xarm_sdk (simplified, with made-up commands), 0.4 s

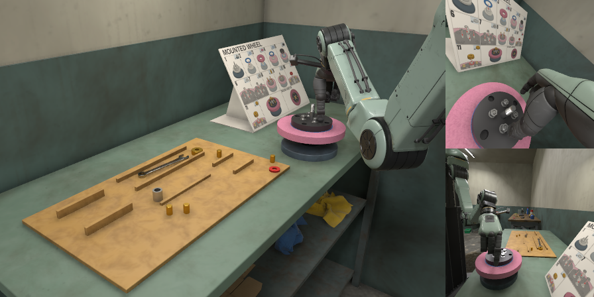R 638 -317 120, 3 -3 -100, 62 -78 4, 56, tips 16 6 149, 20 110 150, 8 53 90, -13 49 79. Base. Camera -117 556 493, 75 -52 -41, -56 -83 0
arm.set_servo_cartesian([637.8, -317.2, 119.6, 177.5, 0.1, 38.6])
arm.set_gripper_position(413)
arm.move_thumb(16.2, 6.0, 148.7)
arm.move_index(19.6, 109.7, 149.9)
arm.move_middle(8.1, 52.5, 89.9)
arm.move_ring(-13.2, 48.7, 79.5)
base.move(0.0, 0.0, 0.0)

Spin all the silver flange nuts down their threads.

arm.set_servo_cartesian([650.4, -299.8, 119.4, 177.6, 0.0, 38.5])
arm.set_gripper_position(450)
arm.move_thumb(22.3, 1.0, 148.8)
arm.move_middle(8.1, 52.6, 90.0)
arm.move_ring(-13.2, 48.3, 79.2)
